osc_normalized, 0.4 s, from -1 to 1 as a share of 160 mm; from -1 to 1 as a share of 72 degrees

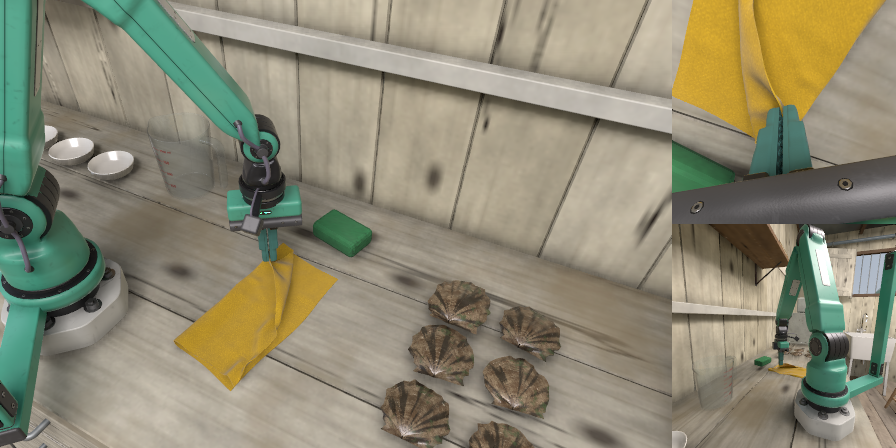R 320 -17 52, 0 0 -100, -99 16 0, 2. Camera 230 -590 607, 26 71 -65, 95 -32 3

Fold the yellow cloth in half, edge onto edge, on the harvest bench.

[0.340, -0.151, -0.048, 0.001, 0.002, -0.359, 1.00]
